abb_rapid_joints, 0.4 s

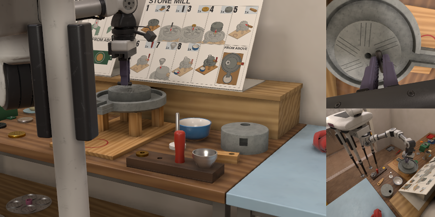R joints -48 101 85 86 79 96 43, 800 36 162, -1 0 -100, -99 -14 1, 10. Torso joints 573. Camera -526 -517 435, 92 30 -24, 31 -95 -1
MoveAbsJ [-47.7,101.0,85.1,86.1,79.0,95.8,42.5], vmax, fine, tool0;
g_MoveTo 9.7;
Set_torso [572.7];

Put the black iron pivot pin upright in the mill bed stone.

MoveAbsJ [-47.9,100.0,86.0,86.9,80.1,94.6,42.5], vmax, fine, tool0;
g_MoveTo 0.0;
